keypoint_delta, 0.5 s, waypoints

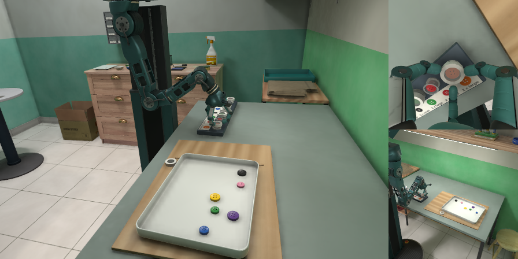R 86 458 1095, 0 100 0, -100 0 -4, 48, tips 0 -34 141, 27 16 137, -27 15 137. Base. Camera 509, -2 41 91, 100 4 0

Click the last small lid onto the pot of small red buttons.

R500408500505501501496501500t500502497i502501501m498502501
